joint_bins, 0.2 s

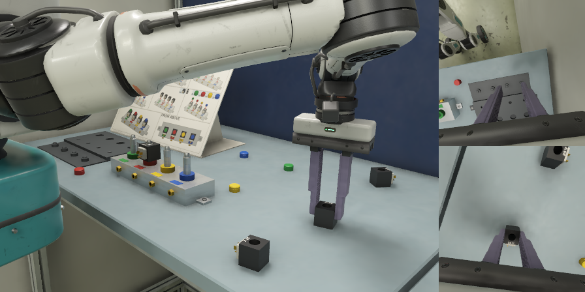R joints 114 57 -126 91 -77 75 20, 486 -368 18, 0 0 -100, -15 99 0, 33. L joints 109 74 -94 100 98 -104 -164, 420 421 136, 0 0 -100, 19 98 0, 46. Torso joints 356. Base. Camera -188 -635 339, 77 58 -28, 60 -80 1

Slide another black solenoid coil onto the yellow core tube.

138 129 134 128 132 142 124 46 128 128 128 128 128 128 128 92 128 128 128 128
